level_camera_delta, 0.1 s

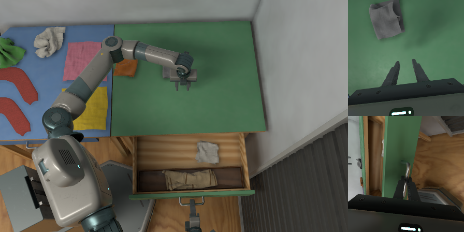R 105 1629 106, -2 61 79, 3 79 -61, 12. L 54 1444 676, 0 100 0, 100 0 0, 44. Base. Camera 2357, 1 94 34, 100 -1 0

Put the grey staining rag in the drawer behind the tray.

R500501499499500500494 L467500552500501500500
